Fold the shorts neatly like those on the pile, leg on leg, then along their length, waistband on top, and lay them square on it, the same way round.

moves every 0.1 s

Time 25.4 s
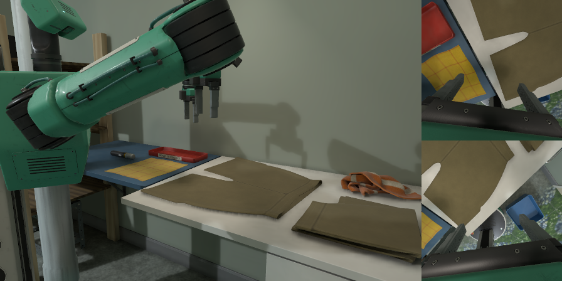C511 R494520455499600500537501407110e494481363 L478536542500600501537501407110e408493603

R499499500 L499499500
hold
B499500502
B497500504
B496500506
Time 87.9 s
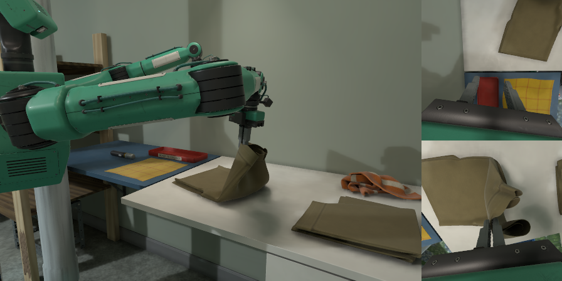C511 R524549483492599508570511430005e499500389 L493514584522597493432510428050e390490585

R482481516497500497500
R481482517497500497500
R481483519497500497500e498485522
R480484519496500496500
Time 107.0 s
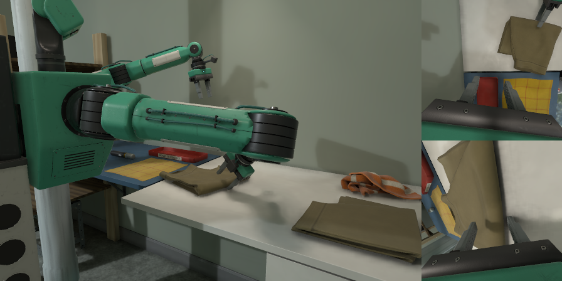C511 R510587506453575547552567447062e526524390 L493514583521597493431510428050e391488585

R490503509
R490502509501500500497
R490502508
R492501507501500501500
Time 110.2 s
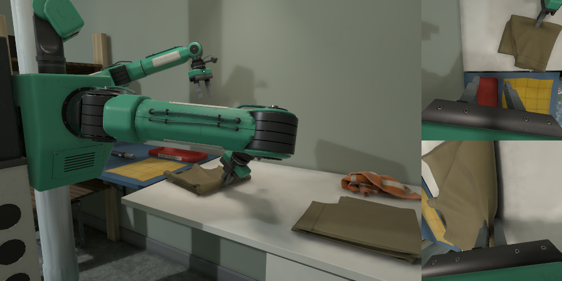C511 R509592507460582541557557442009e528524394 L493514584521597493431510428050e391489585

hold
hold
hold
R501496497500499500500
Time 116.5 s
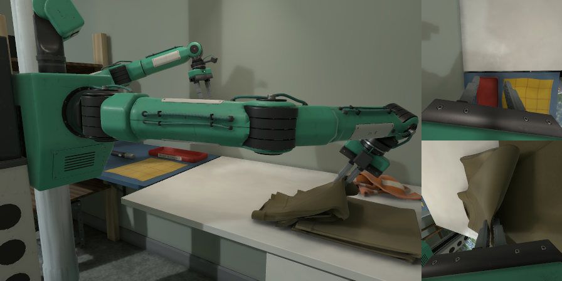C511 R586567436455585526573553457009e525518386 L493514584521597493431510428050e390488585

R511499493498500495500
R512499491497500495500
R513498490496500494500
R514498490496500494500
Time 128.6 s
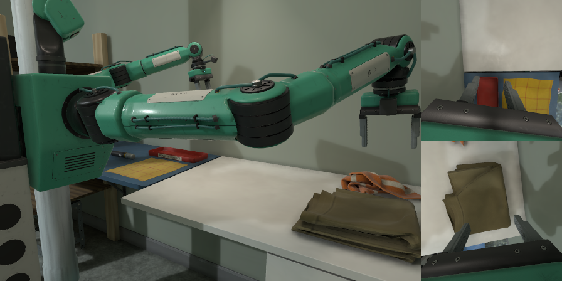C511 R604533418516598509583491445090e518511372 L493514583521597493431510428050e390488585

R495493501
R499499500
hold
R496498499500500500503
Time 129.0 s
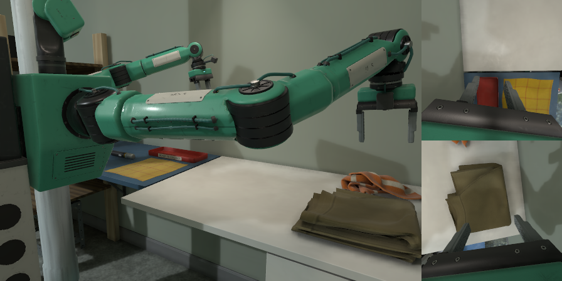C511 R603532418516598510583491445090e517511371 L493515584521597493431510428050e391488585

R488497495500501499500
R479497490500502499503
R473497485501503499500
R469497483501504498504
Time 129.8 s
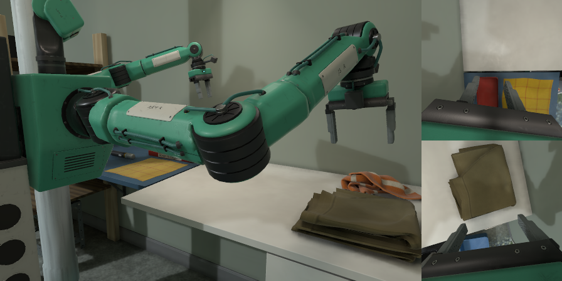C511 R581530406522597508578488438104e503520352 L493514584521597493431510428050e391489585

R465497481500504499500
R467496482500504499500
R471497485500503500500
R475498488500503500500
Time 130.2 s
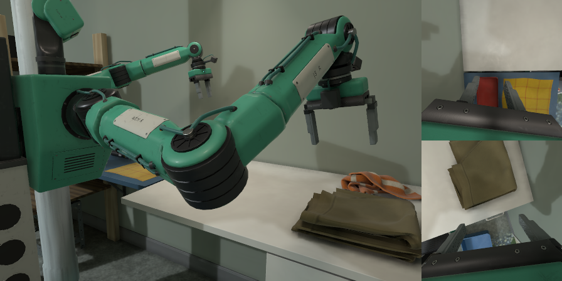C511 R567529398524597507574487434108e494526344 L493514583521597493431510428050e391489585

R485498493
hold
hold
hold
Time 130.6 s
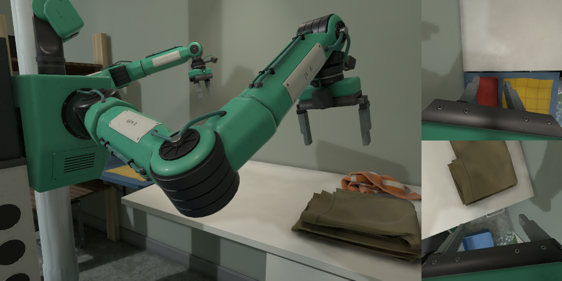C511 R564529397524597506573486432108e491527343 L493514584521597493431510428050e391489585

hold
hold
hold
hold
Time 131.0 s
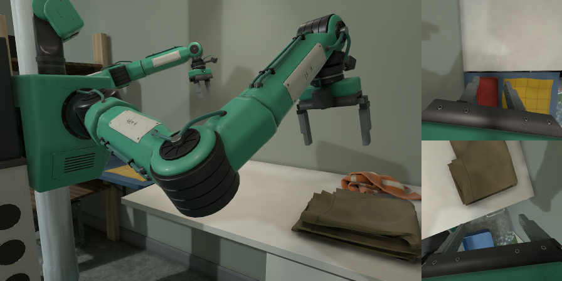C511 R564529397524597506573487433108e491527343 L493514583521597493431510428050e391489585

hold
hold
hold
hold
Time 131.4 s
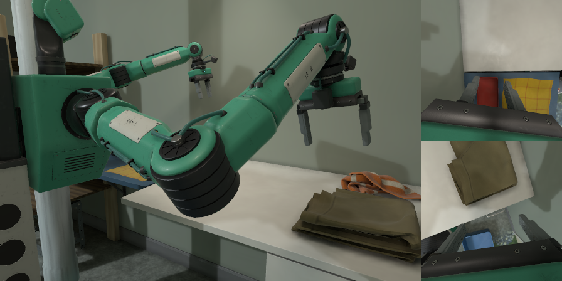C511 R564529397524597506573487433108e491527343 L493514583521597493431510428050e391489585

done
